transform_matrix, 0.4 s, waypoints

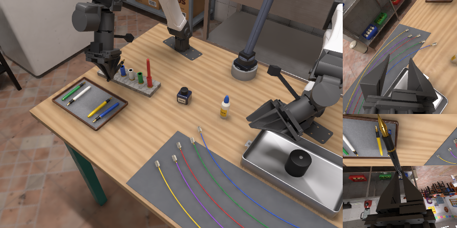R 487 -180 167, 40 24 -88, -48 88 2, 11. L 321 254 178, 76 -36 -54, -64 -57 -52, 50. Camera 794 491 766, -42 -51 -75, -75 66 -3
right matrix: -0.780 -0.483 0.399 0.487 -0.418 0.876 0.241 -0.180 -0.466 0.021 -0.885 0.167; gripper: 0.011
left matrix: 0.118 -0.637 0.762 0.321 -0.739 -0.569 -0.361 0.254 0.664 -0.520 -0.538 0.178; gripper: 0.050

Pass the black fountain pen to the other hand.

right matrix: -0.645 -0.661 0.382 0.412 -0.559 0.750 0.353 -0.126 -0.520 0.014 -0.854 0.232; gripper: 0.006
left matrix: -0.240 -0.523 0.818 0.329 -0.881 -0.237 -0.410 0.155 0.408 -0.819 -0.404 0.204
